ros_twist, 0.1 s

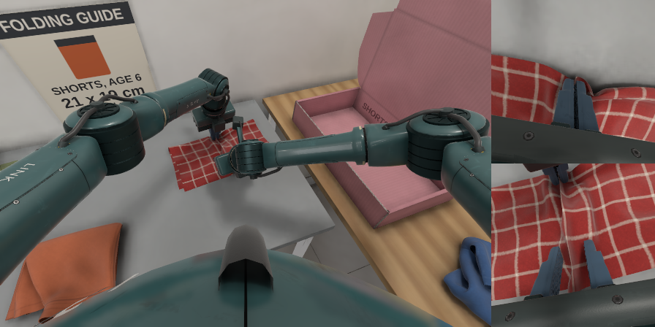R 547 45 804, 61 27 -74, 43 -90 2, 28. L 656 97 799, 21 9 -97, 43 -90 1, 2. Base. Head 0 50. Camera 106 0 1313, 64 0 -76, 0 -100 0

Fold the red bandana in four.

right_twist: {linear: {x: 0.030, y: 0.016, z: 0.002}, angular: {x: -0.02, y: -0.06, z: 0.00}}
right_gripper: {position: 0.028}
left_twist: {linear: {x: 0.000, y: 0.000, z: 0.000}, angular: {x: 0.00, y: 0.00, z: 0.00}}
left_gripper: {position: 0.000}
cmd_vel: {linear: {x: 0.000, y: 0.000}, angular: {z: 0.00}}
head: {pan: 0.00, tilt: 0.00}
